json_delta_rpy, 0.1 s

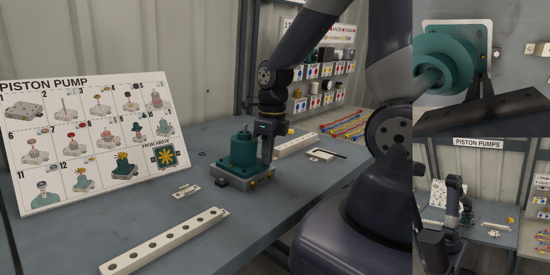R 358 -35 55, -1 0 -100, 28 -96 0, 9. Base. Camera -19 519 352, 70 -62 -34, -66 -75 1

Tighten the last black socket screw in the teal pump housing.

{"arm": {"position": {"x": 0.5, "y": -0.9, "z": -0.1}, "rotation": {"roll": 0.1, "pitch": -0.2, "yaw": 8.7}, "grip": 0.21}}
